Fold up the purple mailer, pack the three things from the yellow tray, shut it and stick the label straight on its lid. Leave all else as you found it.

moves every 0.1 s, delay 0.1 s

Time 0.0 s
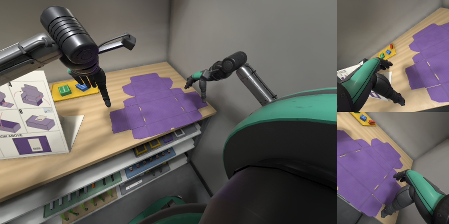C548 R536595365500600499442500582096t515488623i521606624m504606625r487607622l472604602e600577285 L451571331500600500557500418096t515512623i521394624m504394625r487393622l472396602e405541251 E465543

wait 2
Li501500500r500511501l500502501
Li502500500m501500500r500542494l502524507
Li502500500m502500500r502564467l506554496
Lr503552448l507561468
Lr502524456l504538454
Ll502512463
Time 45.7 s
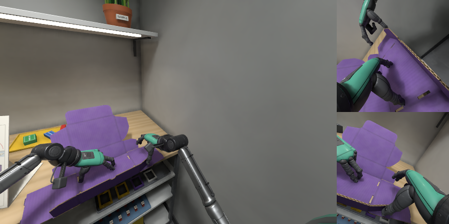C525 R475607367460591512449467579095t514491624i524601625m506601626r490540566l479539560e553609281 L433621346489598519419502442096t515513622i524393624m506393625r490460566l479461559e401576243 E474517

R469495498500499491500t502502501e485489519
R470497492500499490500t504503501e483490515 Lm501505501
R473500488501499490500e489490514
R483502491501499492500t505503501e497492511 Lt505493502i501495497
R498502499499500498500
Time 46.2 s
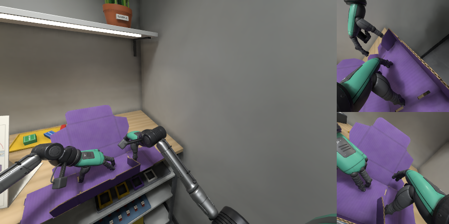C525 R461605364475596512442475578092t514493624i524601625m506601626r490540566l479539560e546603291 L433621346489598519419502442096t515513623i524393624m506393625r490460566l479461559e401576243 E474517

R512501508496500504500
R524502517495500507500
R532505526496499504500t501499500
R536511535497496499500t500499500 Lt504494501m501506501
R532515538498495496500t498499500
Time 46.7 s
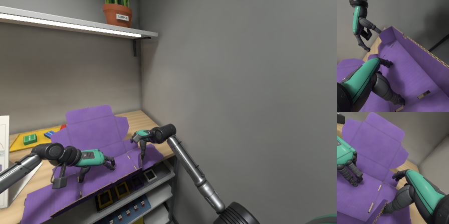C525 R471607371471596506442478578092t517494625i524601625m506601626r490540566l479539560e551602293 L433621346489598519419502442096t515513623i524392623m506393625r490460566l479461559e401576243 E474517

R522518535499495495500 Lm501506502
R505516529499497495500 Lt504495501
R490512524498500496500 Li501496498
R481509519498502498500 Lt504497500
R480506514499502499500 Lm501507501
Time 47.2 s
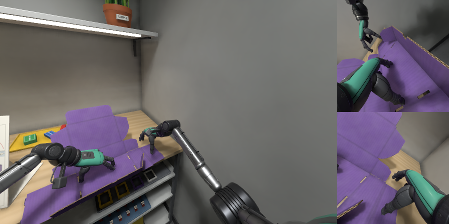C525 R476615388478598501436485576093t515493625i524601625m506601626r490540566l479539560e550593302 L433621345489598519419502442096t515511623i524392623m506393626r490460566l479461559e401576243 E474517

R485503509
R493501504 Lt504496501
Li500497498
hold
hold
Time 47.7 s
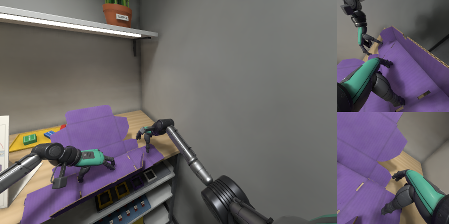C525 R471616390479598500437486577093t515493625i524601625m506601626r490540566l479539560e543590305 L433621346489598519419502442096t515513622i524392624m506394625r490460566l479461559e401576243 E474517

Li500496498
hold
Lm501506501
R494503494497498502500
R486507485493494507500
R487506483492492508500
R495502486493492506500
R503496488494493503500i501498501
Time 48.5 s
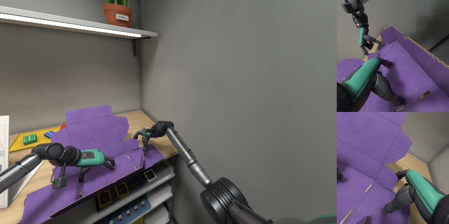C525 R467617385472596492433487573094t515493625i523603625m506601626r490540566l479539560e543591304 L433621346489598519419502442096t515513622i524392624m506394625r490460566l479461559e401576243 E474517

R508490488495493500500
R506487487498494498500 Li501495497
R502486486502495496500 Li501495497
R497491483505498494500 Lm501505500
R494496481507501494500 Lm501505501
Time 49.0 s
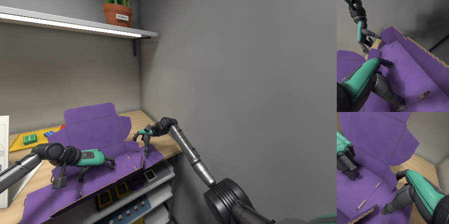C525 R470612378473595484425490566093t515493625i524601625m506601626r490540566l479539560e546591304 L433621345489598519419502442096t515513622i524392623m506394625r490460566l479461559e401576243 E474517

R492502478509506494500 Li500496498
R490507475512511493500
R485508476511511494500
R480505480507508495500t500499500
R477502484504505496500i501499501
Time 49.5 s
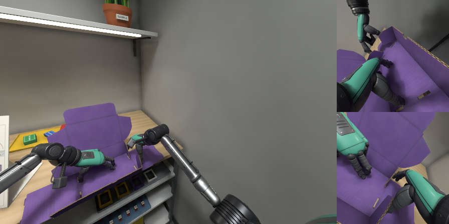C525 R465613366484599504433486573093t515493625i523601625m506601626r490540566l479539560e549600296 L433621346489598519419502442096t515512622i524392623m506394625r490460566l479461559e401576243 E474517

R476501485503504497500 Lm501504501
R480501488502503497500
R487501493501503498500t503501501i501500500e494498501
R497501500500502500500t502505501i500499500m500498500r500500499l500500499e502498503 Li500497498
R507500505499501502500t502509502i500497501m500496500r500500497l501500497
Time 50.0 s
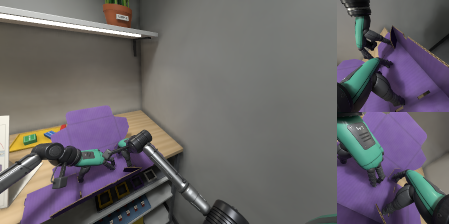C525 R456614359490599510438486578092t513493625i524600626m506601626r490540566l479539560e543600294 L433621346489598519419502442096t515512622i524392623m506394625r490460566l479461559e401576243 E474517

R517500510498500503500m500496500
R524499515498500504500t500504501r500500497 Li501497498m501504501
R528499518498500503500t500499500r500500497l501500498
R530499519498500503500t500497499i500501499m500501500l500500498
R521499514t500491498i500504499m500504500r500500499l500500499
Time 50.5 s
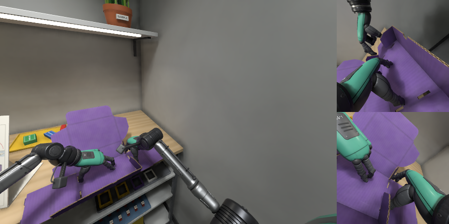C525 R465613365485599508440485578080t515502627i524597627m506597626r491540562l479539556e550600295 L433621345489598519419502442096t515512622i524392623m506394625r490460566l479461559e401576243 E474517

R508499507r499501504l499500503
R501500502 Lm501503501
Ri500502499
Rr500500502l501500502
Rl501500501
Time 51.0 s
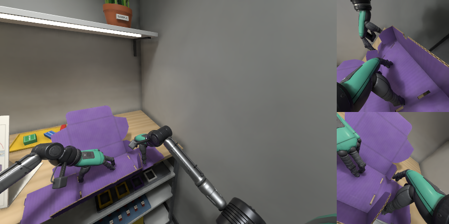C525 R471612368484598507440484578092t515493625i524600626m506601626r490541565l478539558e553600295 L433621345489598519419502442096t515512622i524392623m506394625r490460566l479461559e401576243 E474517

Rr500499501
R499500501i500506499
R499500513498497494500t500505500i501501499m500494500 Li500496498
R499499528496492487500t500510500i501494499m500490500
R499499535494489483500t500506500i500494500m500501500
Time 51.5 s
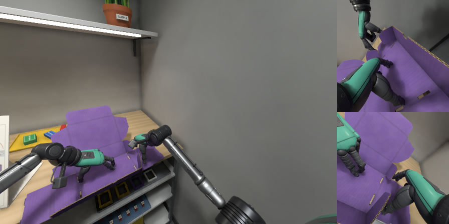C525 R471612370487599506438487578091t515494625i523600626m506600626r490540566l479539559e552598297 L433621346489598519419502442096t515512622i524392623m506394625r490460566l479461559e401576243 E474517

R498501533493489481500t500509501i500496500m500496500r500500499l500500499
R498503526495491484500t500500499i500501499r501500500l500500501 L500507499m501503501
R497507520497493488500t500501499i500498499m500496499r500500501 L500504499
R497512515498496493500t500498500i500501500r500500501l500500501 L500499499
R498515510t501514500i499492500m500492499r500500498l500500498 L500492499t503496501i500497498m501503501
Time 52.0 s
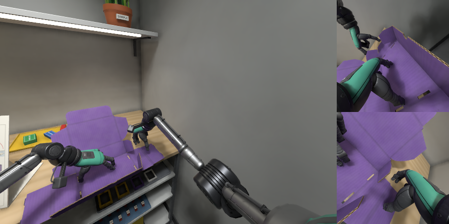C525 R471614385516599496425515565075t515503625i524593625m506592626r490540566l479539560e536579311 L433621345489598519419502442096t516512622i524392623m506394625r490460566l479461559e401576243 E474517

R500514504t500501500i500498500m500499500r500500499l500500499 L500490499i500501500
R502509498501500500500t500498499 Lt498503500m499498499
R504505494r500500501 L500498499500501500500t497504500i500501500
R506504492
R508504490t500499500 L499500500t498501500m500499500
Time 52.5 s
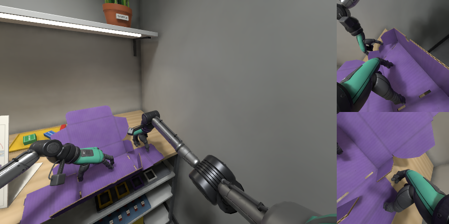C525 R471618387518598496425516564072t515504624i523591625m506591625r490540565l478539559e535578311 L433618345489598518419502442096t517511623i523397625m507395626r490460566l479461559e401575243 E474517

R509504489 Lm500499500
R508502492 L499500500500501500500
R506499497i501496501 L500501500
R506493503 L500503500
R507484508i500497500 L500506500
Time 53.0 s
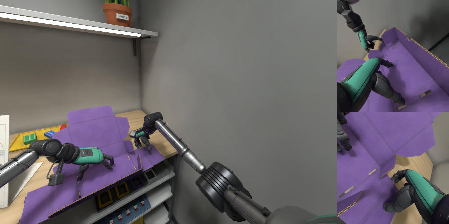C525 R475618383518598496425516564074t515503624i524592625m506591625r490540566l478539559e540582309 L432618345489598518418502443096t515512623i523399626m506394625r490460566l479461559e401575243 E474517

R511485506502506509500i499500500 L500509500e500500499
R517493500506514522500i500501500 L500511499
R525499494509518530500i500501500 L500509499i501495499
R531501490510519532500 Li501495498
R535503488509520532500 Li501495498
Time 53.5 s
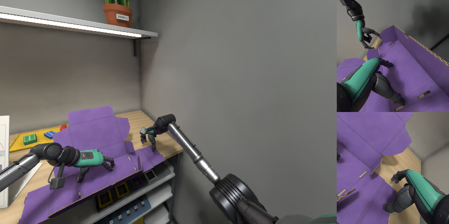C525 R481613385491600503435492576073t515503624i524590626m506591625r490540566l478539559e553592304 L432621345490598519418503443096t514512623i523397625m506394625r490460566l479461559e401575243 E474517

R539504485509520532500
R544504482509519532500 Li502497499
R547505480509519532500 L500507499t502500500
R536505485507514523500
R516503494 Lt502499500
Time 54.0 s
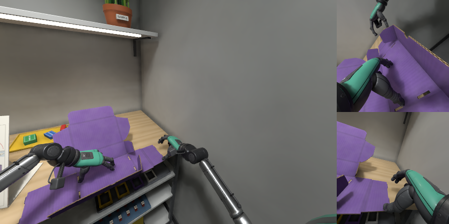C525 R501613377443576531484452586073t515503624i524590625m506591625r490540566l478539559e571611270 L432621345490598519418503443096t514513623i524393623m506394625r490460566l479461559e401575243 E474517

R503501500 Li501500500
Lt503499500
Li500501501
hold
Lt503500501i500502500
hold
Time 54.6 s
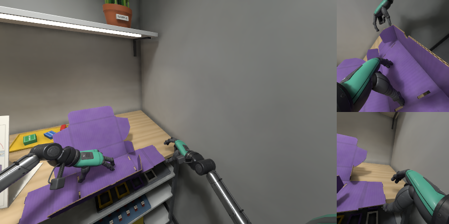C525 R505614376438570536492449586073t515503624i524590625m506591625r490540566l478539559e573612264 L432621345490598519418503443096t514512622i524393624m506394625r490460566l479461559e401575242 E474517

Lt503500500i500503501
R498504500 Li499506502m501499501
R496515499 L499508499t504499500i499508503
R493522499500499500500 Li499507502
R490516502 L499509499t503500500i500507502
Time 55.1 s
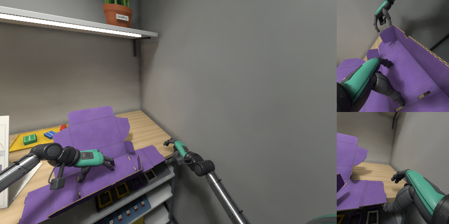C525 R504617375438570536492449586073t515503624i524590625m506591625r490540566l478539559e573612263 L432621345490598520418503443096t515512622i524395624m506394625r490460566l479461559e401575243 E474517

R488507505 Lt503502499i500508502m501498500
R486502509 Lt503503498
R486498511499499500500 Li499509502m500497500
R492493508497499500500 Li500510502
R499488505495499500500e493499508 Lt502501500
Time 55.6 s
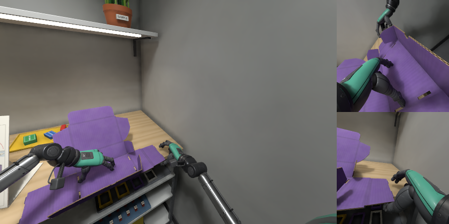C525 R498621378438570535491449586073t515503624i524590625m506591625r490540566l478539559e568612267 L433621345491598520418504443096t516515621i523396625m507393626r490460566l479461559e401575242 E474517

R501483504494499500500e495498509 Lt501501500i500512503m500501499
R499481503492498499500
R497480504488496498500 Lt500501500
R494481505484493497500 Lt500500499
R491482504482492496500t501502501 Lt500499500
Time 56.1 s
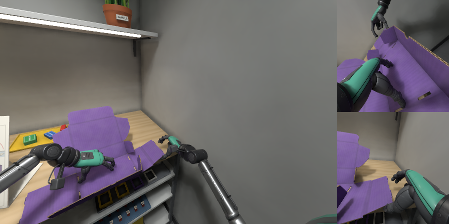C525 R497612379438575522487462592074t515502624i524590625m506591625r490540566l478539559e566610274 L433621345491598520418504443096t516516620i523398625m507393625r490460566l479461559e401576243 E474517

R489483501483490496500 Lt500499500
R484485498486485495500t501503501 Li501511502
R478486496489481495500t501504500 Lt499500500i502511502
R474487493490479495500
R474489491491481495500t502504500
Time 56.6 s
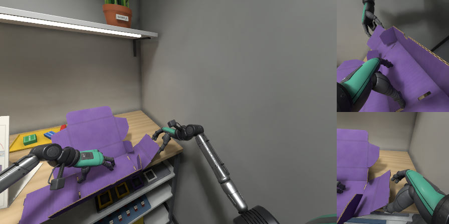C525 R490604377444582485462490592074t514501625i524590625m506591625r490540566l478539559e563600294 L433621346491598520418504443096t516516620i521398625m507393625r490460566l479461559e401576242 E474517

R483494495494489497500 Li504510502
R494499499498496499500
hold
R500501500t500499500 Lt499500500
Rt499498500 Li504510502
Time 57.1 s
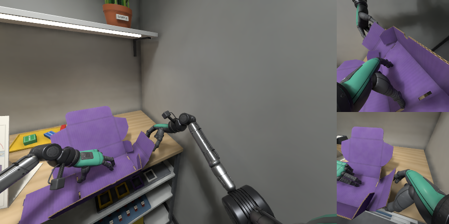C525 R484601374452582469445500584071t516505624i524591625m506591625r490540566l478539559e558594301 L433621346491598520418505443096t515516620i522399625m507393625r490460566l479461559e401576242 E474517

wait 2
R499501500t500499500
Li504511502
hold
R499500500
Rt500498500i500502500m500501500 Lt499496502i504510503m500502500
R498497499501494499500t500495500i500506500m500505500 Lt500494504i502504502
R497493499504486496500i501507500 Lt500486506i501506502m500505501r500500499l500499499
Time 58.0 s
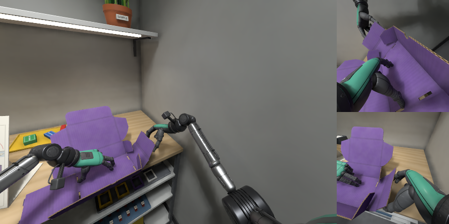C525 R483601374452582469445500583075t515502625i523592625m506592625r490540566l478539559e558594301 L432621346491598520418505442096t515515621i523398625m507394625r490460566l479461559e401576242 E474517

R496491499506482495500i501506500 Lt501480506i500509502m500508502r500500497l500500497
R494490498505481494500 Lt501472505i500514502m500511501
R492490497505481494500 Lr500500497l501500497
R490491496506481495500 Lt503480503i501511502r500500497
R487493492507482495500 Lt503488502i501506502m500501500l501499498
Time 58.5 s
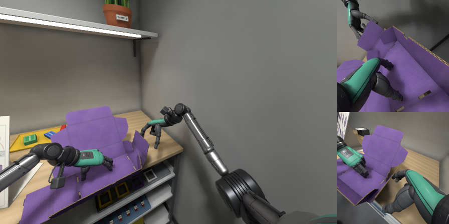C525 R481596372472589464420499560085t515498625i524599625m506596625r490540566l478539559e554586309 L432620345489598519418502443083t511501626i522402626m506406626r490460562l479461556e401575243 E474517

R483494488508484495500i501499499 Lt504495501i501503501m500498500r500500497l500499498
R480494485508486495500i501498499 Lt504498500i501502500m500496499l500500498
R479494484509487496500 Lt504501500i501500500m500496500r500499497l500499498
R484492488509486497500i501499500 Lt503502500m500496500r500499499
R492489495508485497500 Lt503502500i502499500r500498500l500499501
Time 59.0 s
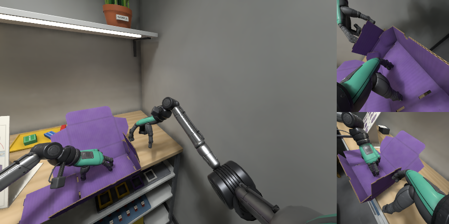C525 R473593365489596474406499535083t515498625i524596625m506596625r490540566l478539559e548581311 L432620345489598519418502443085t512502625i522402626m507402626r490459559l479460553e401575243 E474517

R499484502508484497500i501499501 Lt503503500r500499502l500500502
R503479506508483498500 Li502498499m500499499r500500503l500501503
R503480507508482499500i501500500 L499508499t503503499m500499499r500501503
R501486506508481500500 L499504498l501501502
R492496501508478501500i500501500 L497491497498498499500m500499500r500500502l501500502
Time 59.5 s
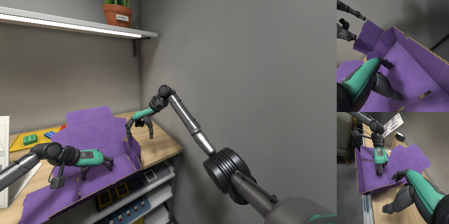C525 R474583367499599488400499504083t515498625i525595625m506596625r490540566l478539559e544573315 L432620345490598519418502443087t512502625i522402626m507400625r490459562l478460556e401575243 E474517

R482504493509475503500i499501500 L494474494498496498500t503503500i501499500
R471509484510474504500 L485458485498492496500t501502500r500501504l500501503
R464513478510474504500 L475453471497489495500t501502500i500499500r500500502l500500502
R462515477509473504500 L475463466497486493500r500500502l500500502
R465517481509474504500e481493498 L483478468499482492500l500500501
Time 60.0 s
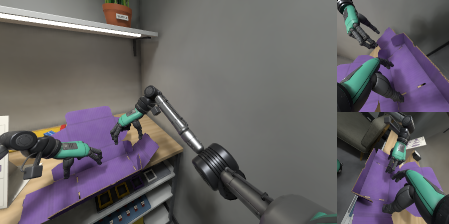C525 R460587360495600504410497457083t515498625i524596625m506596625r490540566l478539559e536570315 L425603336494599514427505432093t515507625i524399626m507399625r490460565l479461559e394571236 E474517

R473520485507482503500 L494491467501477491500
R482523488505492503500 L504496463503473491500e482497449
R486527488503498503500 L510498460504471490500
R489529489502500502500 L512498460504471489500
R491531492502500502500 L508499468504472490500
